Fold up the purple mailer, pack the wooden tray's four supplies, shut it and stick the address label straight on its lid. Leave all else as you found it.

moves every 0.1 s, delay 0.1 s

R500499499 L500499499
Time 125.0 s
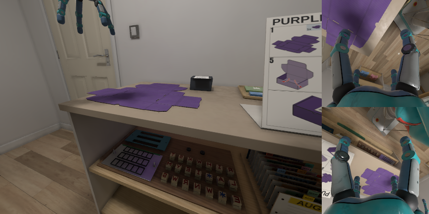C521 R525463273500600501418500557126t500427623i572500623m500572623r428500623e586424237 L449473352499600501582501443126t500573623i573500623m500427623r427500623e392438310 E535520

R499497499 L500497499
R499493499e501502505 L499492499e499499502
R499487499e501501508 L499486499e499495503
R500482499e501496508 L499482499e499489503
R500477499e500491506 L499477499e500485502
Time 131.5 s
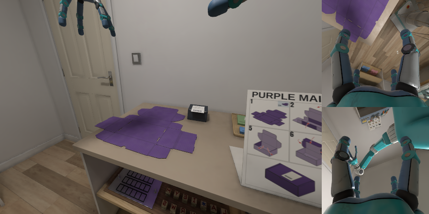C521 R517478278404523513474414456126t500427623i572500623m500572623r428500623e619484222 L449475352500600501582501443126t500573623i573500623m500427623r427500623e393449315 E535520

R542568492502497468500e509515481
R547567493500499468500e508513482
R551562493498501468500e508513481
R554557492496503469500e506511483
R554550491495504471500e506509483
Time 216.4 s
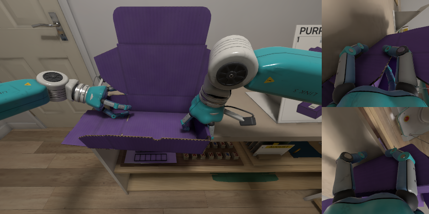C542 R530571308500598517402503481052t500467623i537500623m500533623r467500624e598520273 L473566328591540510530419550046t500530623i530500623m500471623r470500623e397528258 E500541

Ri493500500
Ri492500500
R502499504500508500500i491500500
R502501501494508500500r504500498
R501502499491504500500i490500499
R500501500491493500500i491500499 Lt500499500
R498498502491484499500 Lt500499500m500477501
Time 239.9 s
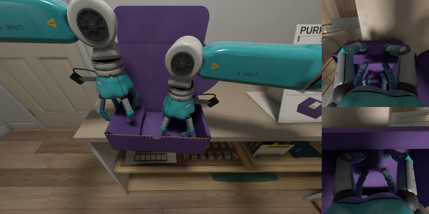C542 R513572309500600500425500434052t500467623i533500623m500533623r467500623e581515282 L475559310501600500432500574055t500533623i533500623m500465624r466500623e406498287 E500541

L499510500
L499519499r501500500
L498522499500498501500m500502500
L498520500500496500500
Ri501500502 L497518500500495500500m500501500r502500500
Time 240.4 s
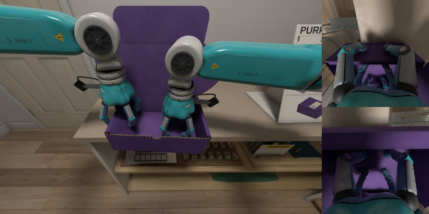C542 R513572309500600501425500434052t500467623i533500623m500533623r467500623e581515282 L475564310500600500432500573054t500533623i534500623m500466623r466500623e407501286 E500541

L497516500500494500500
L496510500503487500500
L495503499506480499500
L493499500508478499500m500499500
Ri502500502 L493499500507478498500
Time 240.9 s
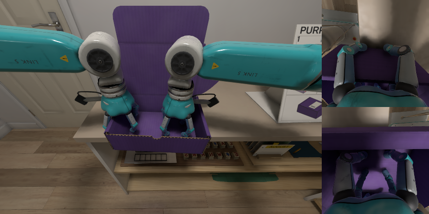C542 R513572309500600500425500434052t500467623i533500623m500533623r467500623e580515283 L474571310501600505419498559053t500533623i534500623m500467623r465500623e405505283 E500541

L495499500506479498500r506500499
R501508499 L496499500506480498500i499500500r507500499
L498499500506482498500i499500500
L500499499506484498500r505500499
L501499499504488499500i498500500r505500499
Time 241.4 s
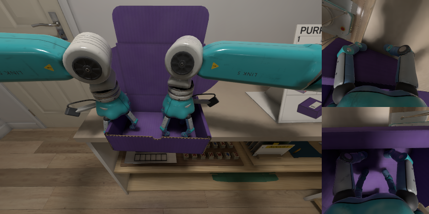C542 R513572308500600500426500433052t500467623i533500623m500533623r467500623e581515283 L472570310502599516404497527053t500533623i535500623m500467623r466500624e402509279 E500541

Li496500500
Rr496500501
Ri502500501 Li494500500r504500498
L501500503501494500500
L502501501496494501500i493500500
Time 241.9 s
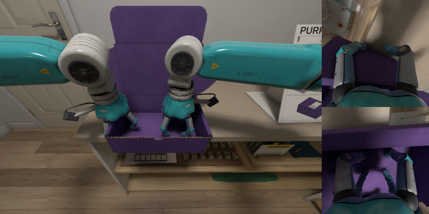C542 R513572309500600500426500433052t500467623i533500623m500533623r467500623e581515283 L472570309502598517403498523053t500533623i536500623m500467623r467500624e401510279 E500541

L502502498491496501500
L503501499491505502500i493500499r504500498
L504499500492515502500
L505493501493520501500r505500499
L505485502494519501500r501500500
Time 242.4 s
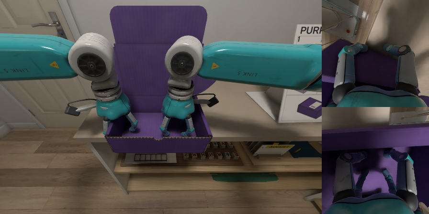C542 R513572309500600500426500433052t500467623i533500623m500533623r467500623e581515282 L472571308500600506406498535053t500533623i532500623m500467623r469500622e404508281 E500541

L504471502496512501500i498500499r498500501
L502458501498507500500r497500502
Ri502500502 L499456500500509499500i499500500r497500501
L495463500500513500500
L487478502499519500500i500500501
